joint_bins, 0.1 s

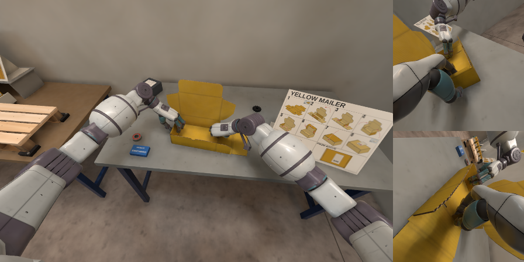R joints 45 34 -43 97 58 -51 -61, 717 -83 825, 51 0 -86, 7 100 3, 0, tips 20 47 153, 29 66 153, 6 65 154. L joints 60 33 -44 73 90 -80 -74, 726 173 845, 0 -8 -100, 9 99 -8, 23, tips 23 -47 149, 30 -89 154, 6 -92 153. Torso joints 525. Base. Head 3 49. Camera 153 5 1498, 65 4 -75, 6 -100 0

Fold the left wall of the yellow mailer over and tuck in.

128 128 128 128 128 128 128 0 128 128 128 128 128 128 128 128 128 128 128 128 129 128 128 128 0 128 128 128 128 128 128 128 128 128 128 128 128 128 128 128
